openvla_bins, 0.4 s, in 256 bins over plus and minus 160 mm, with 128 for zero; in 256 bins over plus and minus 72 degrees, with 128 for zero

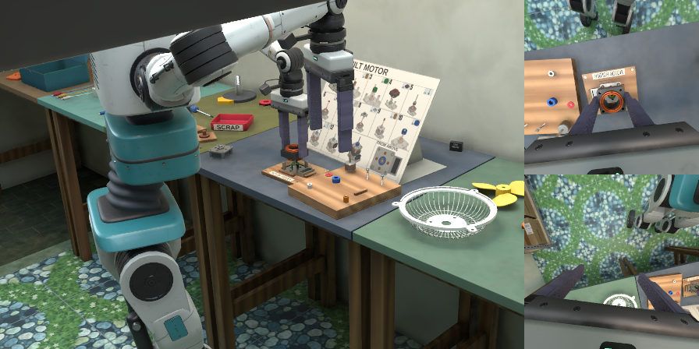R 130 -78 1316, 7 92 39, -32 -35 88, 128. L 91 -68 1923, 6 92 39, -64 -26 72, 59. Base. Camera 771, -6 -92 -39

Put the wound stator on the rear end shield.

128 128 128 128 128 128 255 129 140 134 128 128 128 97 128 128 128
